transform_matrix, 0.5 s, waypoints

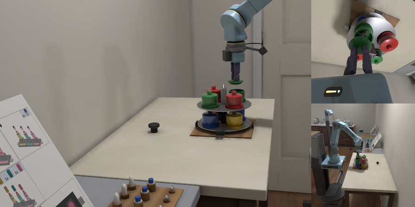R 420 -199 1034, 0 0 -100, -50 87 0, 14. Base. Camera 265 1160 1287, 31 -92 -24, -95 -30 -6
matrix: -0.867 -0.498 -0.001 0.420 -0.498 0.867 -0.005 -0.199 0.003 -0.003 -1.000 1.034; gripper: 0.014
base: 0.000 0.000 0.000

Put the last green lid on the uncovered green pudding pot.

matrix: -0.869 -0.496 -0.012 0.416 -0.496 0.869 -0.002 -0.192 0.011 0.004 -1.000 1.024; gripper: 0.000
